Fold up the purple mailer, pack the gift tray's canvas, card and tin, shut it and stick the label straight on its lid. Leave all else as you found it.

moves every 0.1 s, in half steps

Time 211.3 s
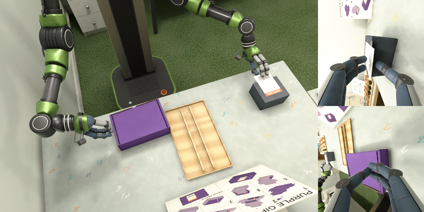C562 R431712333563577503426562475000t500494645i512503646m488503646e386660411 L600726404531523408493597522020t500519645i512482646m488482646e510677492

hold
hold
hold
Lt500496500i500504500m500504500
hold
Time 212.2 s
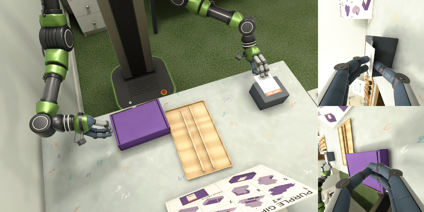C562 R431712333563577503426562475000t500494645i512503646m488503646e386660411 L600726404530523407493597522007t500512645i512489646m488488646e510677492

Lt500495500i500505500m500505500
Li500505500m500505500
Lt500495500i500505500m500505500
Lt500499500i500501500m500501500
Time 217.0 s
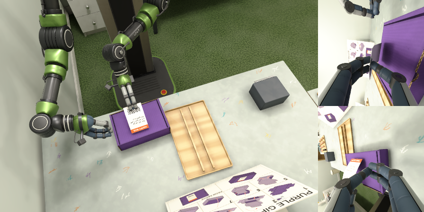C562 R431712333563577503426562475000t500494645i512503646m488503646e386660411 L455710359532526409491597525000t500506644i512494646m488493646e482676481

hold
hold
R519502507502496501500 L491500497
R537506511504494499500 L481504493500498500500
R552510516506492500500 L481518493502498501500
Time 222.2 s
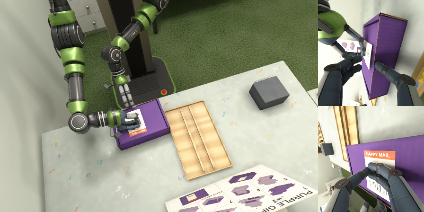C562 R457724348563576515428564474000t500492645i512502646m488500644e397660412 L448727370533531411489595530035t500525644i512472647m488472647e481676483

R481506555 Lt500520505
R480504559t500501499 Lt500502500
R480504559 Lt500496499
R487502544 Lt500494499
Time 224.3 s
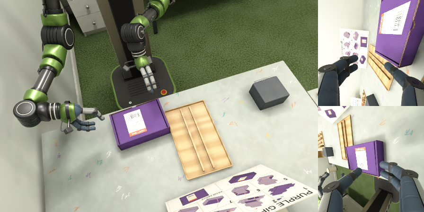C562 R420702340559580503423558472040t500471646i512528647m488528647e383665419 L476704377531542414486591539060t500540646i512463647m488462647e492679498

hold
hold
L501498503
R501498503 L501498503500500500500
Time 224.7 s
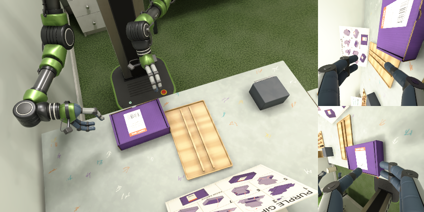C562 R420702340559581503423558472040t500471646i512528647m488528647e383665419 L480703378531542415486591540060t500540646i512463647m488462647e493679499

hold
hold
hold
hold
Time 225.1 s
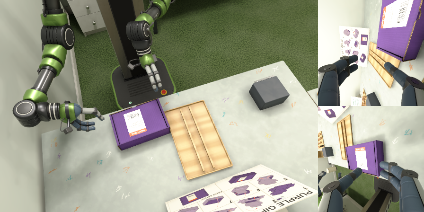C562 R421702340559581503423558472040t500471646i512528647m488528647e383665419 L480703378531542415486591540060t500540646i512463647m488462647e493679499

hold
R501498503
hold
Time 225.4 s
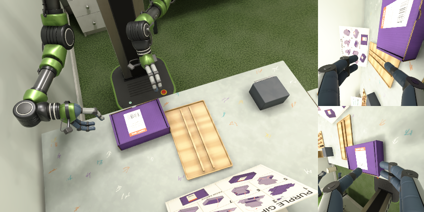C562 R421702340559581503423558472040t500471646i512528647m488528647e383665419 L480703378531542415486591540060t500540646i512463647m488462647e493679499

hold
hold
hold
hold
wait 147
done
